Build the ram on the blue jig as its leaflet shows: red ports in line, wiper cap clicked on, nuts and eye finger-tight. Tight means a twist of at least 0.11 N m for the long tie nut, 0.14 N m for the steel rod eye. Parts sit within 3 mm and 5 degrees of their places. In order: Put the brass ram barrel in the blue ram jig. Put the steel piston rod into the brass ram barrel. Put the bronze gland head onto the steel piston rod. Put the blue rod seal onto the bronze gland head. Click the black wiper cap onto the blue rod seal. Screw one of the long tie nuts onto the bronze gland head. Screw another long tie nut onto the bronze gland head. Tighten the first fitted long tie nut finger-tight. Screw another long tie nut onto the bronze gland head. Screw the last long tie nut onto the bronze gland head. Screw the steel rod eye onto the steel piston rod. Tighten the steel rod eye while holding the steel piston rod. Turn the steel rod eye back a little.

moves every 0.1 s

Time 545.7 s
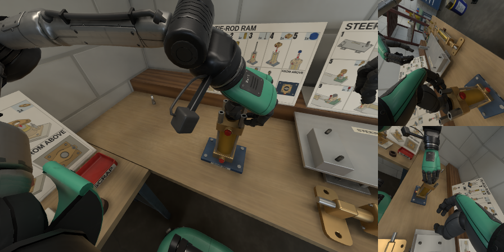C544 R580532291500600500428500569026t514526624i524567625m506567625r490540566l479539559e623523207 L531551306507587549404493527012t517466622i525440624m505440625r490460558l478460553e422502307 E524536

L505499500500449500500i499501500e548460495
L505500501500445500500e560459491
L505499502500441500500e569464486
L505500501500439500500e571473483
L504500502500439500500t498504502i499497501m502503500r500500508l501501507e567484483
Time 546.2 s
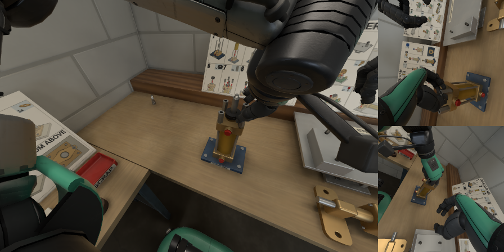C544 R580532291500600500428500569026t514526624i524567625m506567625r490540566l479539559e623523207 L531551306464587534423493436012t517467623i524440624m505440625r490460558l478460553e451485302 E524536

L503500503500442501500i500497501m502505500e558493485
L501500503499448501500t498504501m501505500
L501500502499462501500t500496499i500501500m500502499
L500500500500480500500t501484495i499507498m499506496r500500498l500499498
L499500498500504500500t502475491i498512496m499511493r500500497l501500497
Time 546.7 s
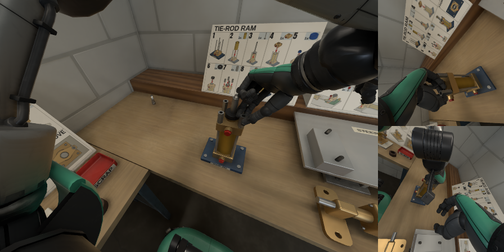C544 R580532291500600500428500569026t514526624i524567625m506567625r490540566l479539559e623523207 L531551306450586500488493401010t516466623i523440625m506443626r490460565l479461559e471484297 E524536

L499500497500525500500m499512494r500500497l501500497e481495503
L498499496500543500500t501481493m499513494r500500497l501500497
L497499496500554500500t501480492r500500497e450500511
L496499496500559500500t501478491i498509497m499514493r500500497l500500498e439509515
L495500497500560500500r500500497l500500498e432519517
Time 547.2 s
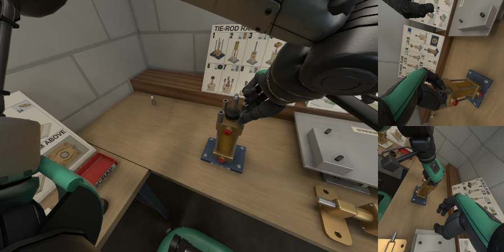C544 R580532291500600500428500569026t514526624i524567625m506567625r490540566l479539559e623523207 L531551306462586533426493434006t517464623i523442624m506443625r491460560l479461555e453484301 E524536

L494500498500561500500t500477490i499511496m499515492l500499498e428530516
L494499499500561499500r499499498l500499498e429539512
L494499501500556499500e439542507
L495499502500550499500e454540504
L497499503500543499500t500478491m501515492r500499499l500499499e469534503
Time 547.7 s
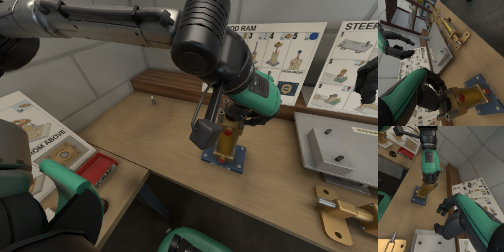C544 R580532291500600500428500569026t514526624i524567625m506567625r490540566l479539559e623523207 L530551306507586550404492527005t517463623i524443624m504444625r490459558l479460552e422502306 E524536

L498499503500535499500
L499499503500524499500t499488496i498505498m500508496
L500499502500513499500t500499500i500499500m499501500r500501501l500501501
L501499501499497500500t500500499m499499500
L502500500499480500500t500501500i500499500m499499500e506483496
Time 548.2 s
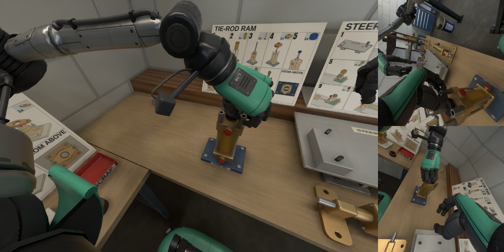C544 R580532291500600500428500569026t514526624i524567625m506567625r490540566l479539559e623523207 L530551306524586545419493558009t517465623i524441624m505442626r490459558l478460552e417509308 E524536

L503500499499466500500t499501499i500498500m499498499
L504500499499458500500i500499500
L504499499499454500500i500499500
L505499500499448500500e553460493
L505499501500442500500e566458488
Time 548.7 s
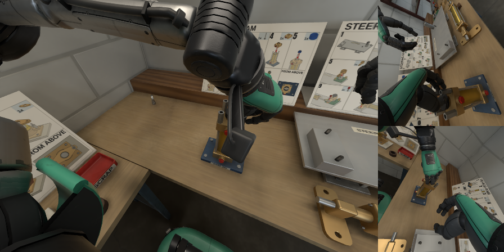C544 R580532291500600500428500569026t514526624i524567625m506567625r490540566l479539559e623523207 L531551306488587548401493489012t516467622i525439625m504440625r490459558l478460552e432493305 E524536

L506500502500439501500e573464484
L505500502500438501500t500499500i500501499e572476483
L504500502500439501500e566487483
L503500503500442501500t499504502i499500501m502502500r500500508l501501507e557496485
L501500502500453501500t499505502i499500502m502504500
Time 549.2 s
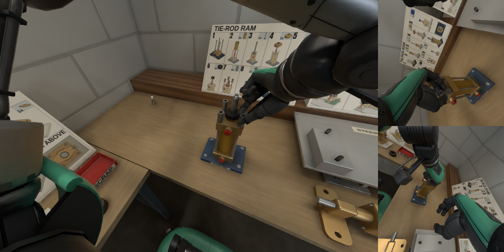C544 R580532291500600500428500569026t514526624i524567625m506567625r490540566l479539559e623523207 L531551306452587514461493408013t516468623i524440624m505440625r490460560l478461554e464482297 E524536

L500500501500466501500i499502501m502504500
L500500501500481500500i500505500r500500502
L500500500499494500500i500506500m500500499
L499500498500512500500t500492498i500502499m499504498
L498500496500529500500t501482495i498506497m499509496r500500498l500499498e478494503
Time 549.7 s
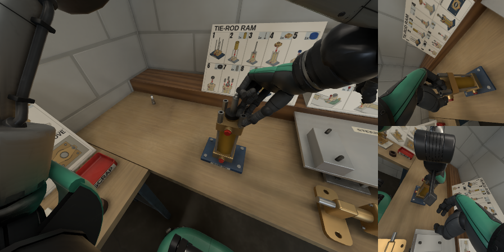C544 R580532291500600500428500569026t514526624i524567625m506567625r490540566l479539559e623523207 L531551306450586501486493401013t515470624i524442626m506442625r490460566l479461559e471484296 E524536

L497500495500544500500t502474491i497511495m499513494r500500497l501500497e463494507
L497499495500554500500t502475490i498513495m499513494r500500497l501500497e450500512
L496499495500559500500i498515494m499513493r500500497l501500498e439509516
L495499496500561500500m500512494r500500497l500500498e431520518
L495499497500561500500r500500497l500500498e427530517
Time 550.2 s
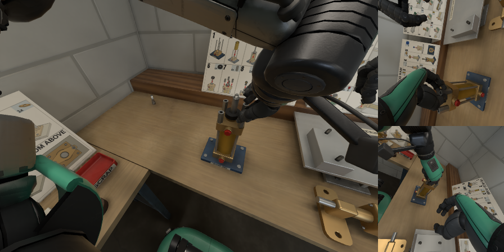C544 R580532291500600500428500569026t514526624i524567625m506567625r490540566l479539559e623523207 L531551306469586540413492451006t516465623i524442625m505446625r490460561l479461555e446486302 E524536

L494499498500560499500r500500497l500500498e429540513
L494499499500555499500e440542508
L495500500500550499500r500499498l500499498e454539504
L496499500500543500500e469532503
L496499501500535499500e480526502
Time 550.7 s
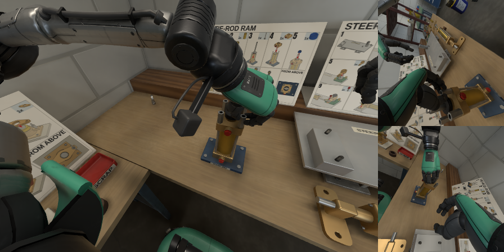C544 R580532291500600500428500569026t514526624i524567625m506567625r490540566l479539559e623523207 L531551306514586549408492539006t517465623i524442625m507445625r490459558l479460552e420504306 E524536

L498499501500525499500t500487495i498508497m499507496
L498499500500514500500t500499500i500501500m500501500l500500501
L499499500500499500500t500501500i500499500m500499500r500500501
L501500499499482500500t500501500i500499500m500499500
L502500498499468501500t500502499i500499499m500499499
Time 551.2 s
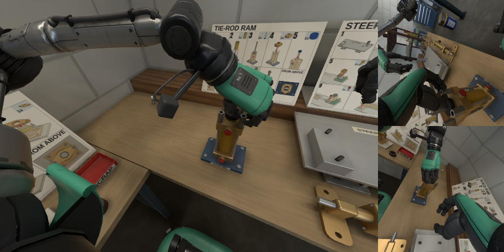C544 R580532291500600500428500569026t514526624i524567625m506567625r490540566l479539559e623523207 L531551306521586546414493551011t517467624i525440626m507443626r490459558l478460553e418507307 E524536

L503500498499459501500t500502500i500498500m500498500e525465495
L504499499500453500500t500502500i500497500m500498499
L505499500500447500500t500501500i500498500
L505500500500442500500t500499500e564460489
L505499501500439500500e571463483
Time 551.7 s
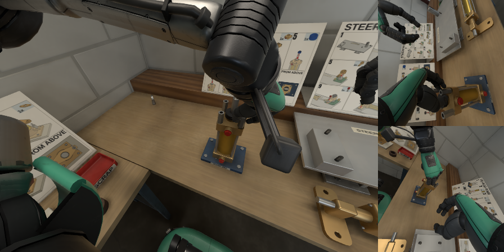C544 R580532292500600500428500569026t514526624i524567625m506567625r490540566l479539559e623523207 L531551306479587545405492470015t517469623i525437625m507440625r490459559l478460553e438489304 E524536

L505499502501438500500m500501500e571473481
L504499503501439501500m500498500r500501502l500501501e567485482
L503500504500441501500t498501501i499502500m499501500r500501507l500501507e559495484
L502499503500452501500t498498501i499505500m499505500
L501499502501465501500m500504500
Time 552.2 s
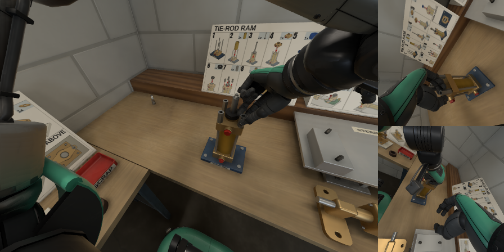C544 R580532291500600500428500569026t514526624i524567625m506567625r490540566l479539559e623523207 L531551306450587507474492404013t515468624i524439625m506441625r491460565l478461559e468482296 E524536

L500499501501480500500t500495500i500505500m500499500
L499500500500492500500t500495500i500500499
L499500498500510500500t501495499i499503499m500504499
L499500497500527500500t502487495i498508497m500509497r500499498l501500498e480495503
L498500496500543500500t503480492i498512496m499512495r500500497
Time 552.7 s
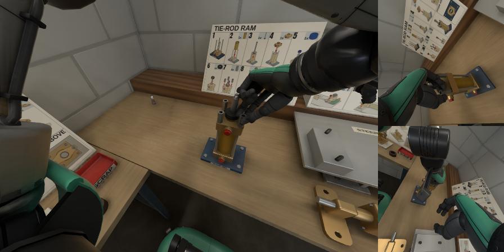C544 R580532291500600500428500569026t514526624i524567625m506567625r490540566l479539559e623523207 L531551306450586506475493403009t515464624i524440625m507442626r490460565l479461559e468482296 E524536

L497500496500553500500t502480492i498512496l501500497e451499511
L496499496501559500500t502478491i497513496m499511495r500500497e440507515
L495499496501561499500t502475489i497514495m500511494r500500497l501500497e432518517
L494499498500561499500t502474489i497515494m500512494r500500497e427530517
L494499499500560500500t502475489r500500497l500500498e429539514
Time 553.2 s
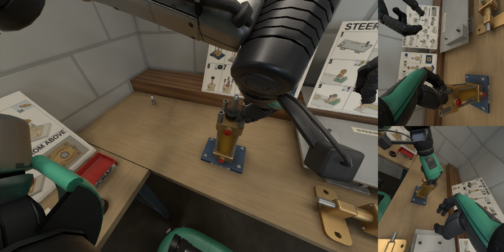C544 R580532291500600501428500569026t514526624i524567625m506567625r490540566l479539559e623523207 L531551306479586546405493470006t516463624i524442626m506443625r491460560l480461555e439488303 E524536

L495500500501556500500r499500497l500500498e441542509
L496500501500550499500e455539505
L496499502500543499500t500485494i498509497m499508496r500499499
L497499502500535499500t500497499i500501499m500501499r501500501l500500501
L499499502500526500500t500501500i500499500m500499500
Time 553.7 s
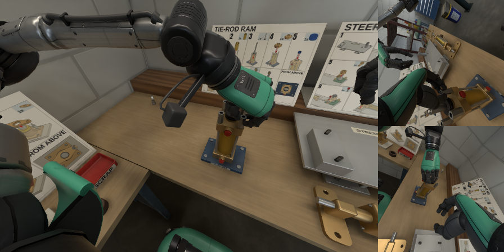C544 R580532292500600500428500569026t514526624i524567625m506567625r490540566l479539559e623523207 L530552306520586546414493550007t516464624i525441626m506442626r491460558l479461553e418507307 E524536

L500499501500514500500t500501500i500499500m501499500r500500501
Lt499501500i499499500m500498500
Lt499502500i499498500m500497500
Lt499503500i500497500m500496500
Lm500498500
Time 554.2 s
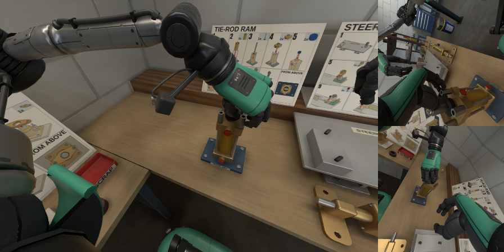C544 R580532292500600500428500569026t514526624i524567625m506567625r490540566l479539559e623523207 L531551306526586544421493561015t516467624i524438626m506438626r491460559l479461554e417509307 E524536

L500501500500489501500i500499500m500498500r500500502l500500502
L501501499500473501500r499500503l501501502
L503501497499461500500m500500499r499500503l501501502e517468494
L504500497499455500500r500500503l500500502
L505499498500451500500i499501500r500499503l500500502
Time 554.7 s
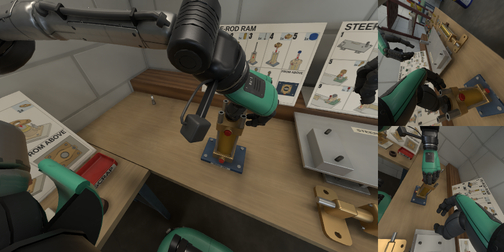C544 R580532292500600500428500569026t514526624i524567625m506567625r490540566l479539559e623523207 L530552306502587549402493518017t516469624i524436626m506437625r490460563l479461557e424498306 E524536

L505499500500447500500r500500502e556459491
L505499501500442500500r500500502l500500502e566460485
L505499502500439500500e571468482
L505500502501439501500i500502499e571480482
L504499503501441501500t499496500i500506499m500505500e564490483
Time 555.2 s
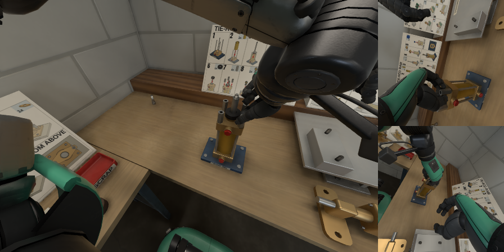C544 R580532291500600500428500569026t514526624i524567625m506567625r490540566l479539559e623523207 L531551306460587529432493427016t516469624i523438625m506437625r490460566l479461560e455482299 E524536

L502500504500445501500i500505500e554498486
L501500503500456501500t500496500i500504500m500505500e539503490
L500500501500471501500t501500500i500501500m500501500
L499500499500494501500t501489496i499505498m500505497r500499499l500500499
L498499497500517500500t502479492i498509496m499510494r500500497l501500497
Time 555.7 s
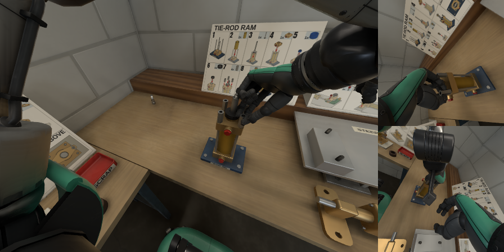C545 R580532291500600500428500569026t514526624i524567625m506567625r490540566l479539559e623523207 L531551306450586500488493401009t515465624i524442625m506441625r490460565l478461559e471482294 E524536

L497499496500538500500t503473488i497513494m499513493e470495506
L496499496501550500500t502478491i498511496m499511495r500500497l501499497e455497510
L496499496501558500500t501476490i498513495m500512494r500500497l501499497e443504514
L495499497500561500500e433515518
L494499498500562500500r499500497l500500498e427526518
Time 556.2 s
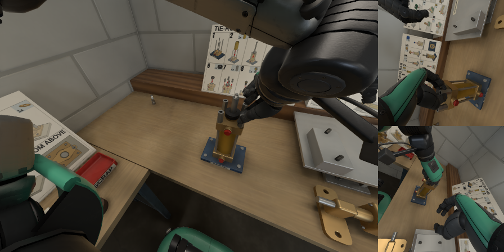C544 R580532291500600500428500569026t514526624i524567625m506567625r490540566l479539559e623523207 L531551306466586538418492443006t517463624i524443625m507442625r491460561l480460555e449483301 E524536

L494500499500561499500l500500498e427536516
L494500500501557499500r500499497l500500498e435541511
L495499501501551499500e449539506
L496500501500545499500t500477490m498513494l500499499
L497499502500538499500
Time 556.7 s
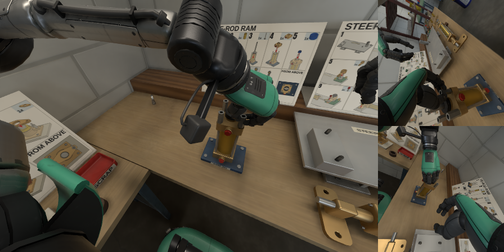C544 R580532291500600500428500569026t514526624i524567625m506567625r490540566l479539559e623523207 L530552306510586549406492533006t517463624i524443625m507442625r491459557l479460552e421501306 E524536

L498499502500531499500t500481492i498510496m499510495r499499499
L499499502500520499500t500493498i499504499m500504499r500499500
Lt500501500i500499500m501499500r500501500l500501500
L501499500500490500500t500501500i500499500m501499500r500501500
L503500499500474500500t500501500i500498500m501498500e509476494
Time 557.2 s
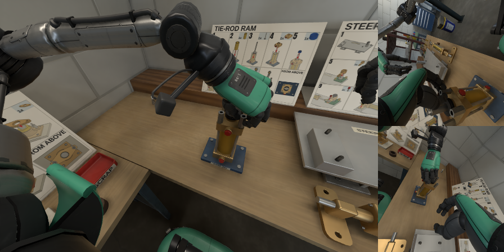C544 R580532291500600500428500569026t514526624i524567625m506567625r490540566l479539559e623523207 L530552306525587544419493559009t517465624i524441625m506440626r490459557l478460552e417508307 E524536

L504500499500463500500t500502500i500498500m500498499
L504499499500458500500m500498499
L504499499500453500500i500499500
L504500500499447500500e556459490
L505499501499441500500e567459485
